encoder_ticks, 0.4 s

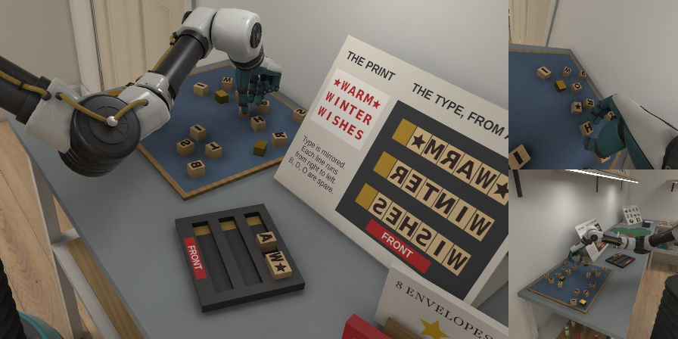R joints 19 52 89 49 -68 5, 512 -530 79, 0 1 -100, 100 -10 0, 29, tips 15 25 125, 23 69 126, 6 69 125, -10 41 66, -21 39 59. Torso joints 312. Base. Camera -403 -845 635, 76 25 -60, 35 -94 6
2268,2637,3059,2601,1271,2103,29,15,25,125,23,69,126,6,69,125,-10,41,66,-21,39,59,312,0,0,2048

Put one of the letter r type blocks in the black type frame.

2455,2406,2904,2120,1146,2449,29,15,24,125,24,69,126,6,69,125,-10,41,66,-21,39,59,312,0,0,2048
